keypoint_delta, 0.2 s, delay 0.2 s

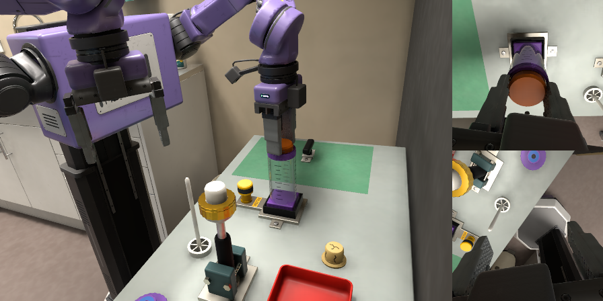R -162 183 424, 0 100 0, -94 0 -33, 94. L 77 275 570, 0 100 0, -60 0 -80, 44. Base. Camera 436, -5 44 90, 99 11 0

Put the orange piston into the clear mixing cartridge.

R500500500 L500499500490500486510500513 B500500500
